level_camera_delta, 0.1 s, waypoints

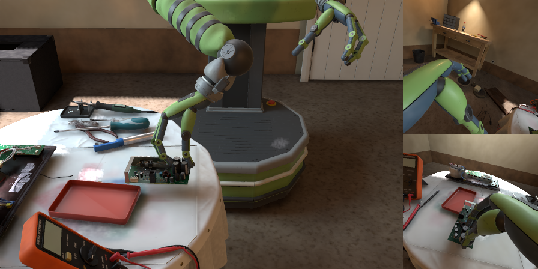R -56 531 764, -6 93 -36, -100 -3 9, 29, tips 14 18 147, 22 62 144, 6 63 144. L 265 352 918, -49 65 -58, -64 18 75, 118, tips 15 27 141, 23 -110 144, 6 -110 144. Camera 604, -1 52 85, 100 2 0

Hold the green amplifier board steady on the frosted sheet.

R502505503501512498485t502529499i498481493m499489495 L499500500500500500500
